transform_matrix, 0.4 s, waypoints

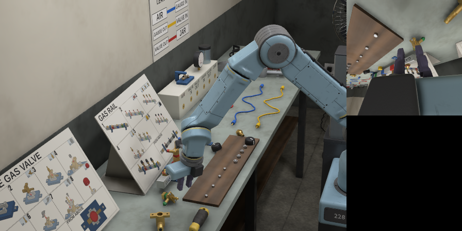R 262 -492 81, -10 -22 -97, 85 -53 3, 22. Base. Camera 1588 69 925, -84 -38 -39, -39 92 -5
matrix: 0.520 0.849 -0.097 0.262 0.821 -0.528 -0.216 -0.492 -0.235 0.033 -0.972 0.081; gripper: 0.022
base: 0.000 0.000 0.000

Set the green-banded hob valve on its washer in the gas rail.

matrix: 0.425 0.900 -0.098 0.264 0.871 -0.436 -0.225 -0.517 -0.245 0.011 -0.969 0.063
